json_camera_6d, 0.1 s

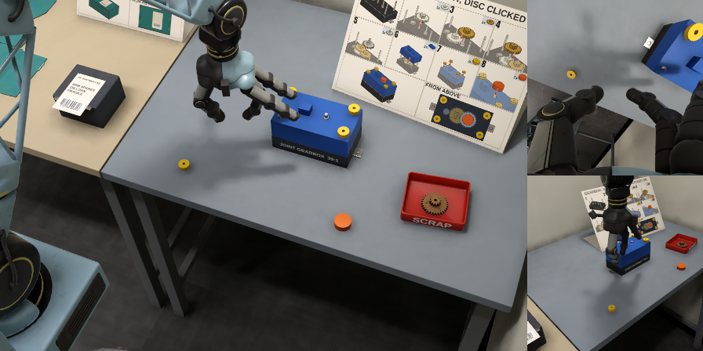R -63 -131 1515, 7 58 81, 100 -6 -5, 36, tips 0 -31 176, 30 123 159, 0 28 178, -30 125 157. Base. Camera 1291, -6 -59 -80
{"arm": {"position": [-0.063, -0.131, 1.515], "rotation": [-0.024, -0.810, 0.587, 0.997, -0.062, -0.046], "gripper": 0.036, "thumb": [0.000, -0.031, 0.176], "index": [0.030, 0.123, 0.159], "middle": [0.000, 0.028, 0.178], "ring": [-0.030, 0.125, 0.157]}, "base": [0.000, 0.000, 0.000]}

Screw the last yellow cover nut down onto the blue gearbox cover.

{"arm": {"position": [-0.115, -0.112, 1.527], "rotation": [-0.411, -0.718, 0.561, 0.909, -0.367, 0.196], "gripper": 0.035, "thumb": [0.000, -0.030, 0.176], "index": [0.030, 0.125, 0.157], "middle": [0.000, 0.028, 0.178], "ring": [-0.030, 0.125, 0.157]}, "base": [0.000, 0.000, 0.000]}
